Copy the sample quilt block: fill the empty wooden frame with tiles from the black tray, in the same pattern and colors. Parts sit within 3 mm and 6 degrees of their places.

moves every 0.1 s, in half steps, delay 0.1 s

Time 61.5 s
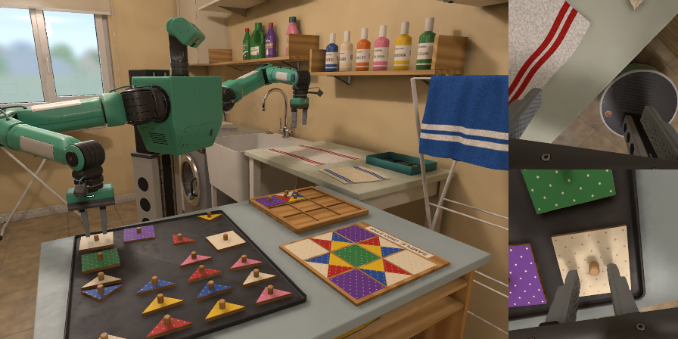C515 R391602464500600500408500460031e309534507 L552557656500600501451500413110e514497741

R497510500e501506499
Re499502501
hold
R499498501
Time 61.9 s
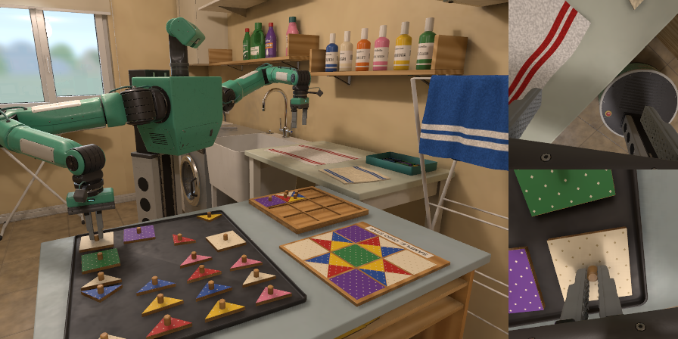C515 R390604464500600500408500461011e309535506 L552557656500600501451500413110e514497741

R499476501
R501450501
R515442508e503504495
R533448516500498500500
R558462523
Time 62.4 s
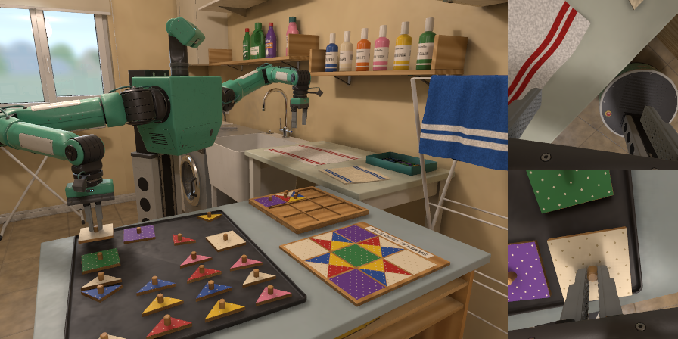C515 R392596465500600500408500461011e309534507 L552557656500600501451500413110e514497741

R580474530
R604484542500498500500e564488406
R616488549500496500500e584488393
R622492552
